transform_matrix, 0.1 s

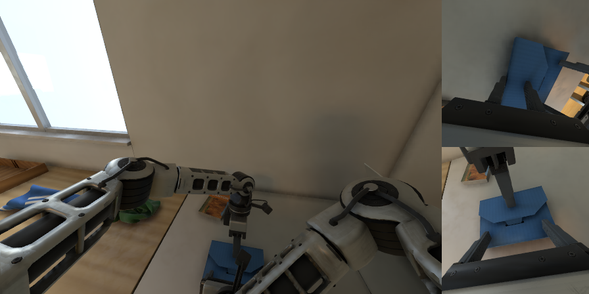R 355 32 49, 68 1 -73, 2 -100 0, 108. L 447 33 45, -30 0 -95, -95 -2 30, 38. Base. Camera 129 18 532, 89 18 -41, 20 -98 0
right matrix: 0.730 0.017 0.683 0.355 0.013 -1.000 0.012 0.032 0.683 0.000 -0.730 0.049; gripper: 0.108
left matrix: 0.020 -0.955 -0.297 0.447 -1.000 -0.020 -0.004 0.033 -0.002 0.297 -0.955 0.045; gripper: 0.038
base: 0.000 0.000 0.000

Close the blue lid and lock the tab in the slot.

right matrix: 0.743 0.019 0.669 0.354 0.017 -1.000 0.009 0.032 0.669 0.004 -0.743 0.044
left matrix: 0.020 -0.963 -0.269 0.443 -1.000 -0.020 -0.002 0.033 -0.003 0.269 -0.963 0.044; gripper: 0.037
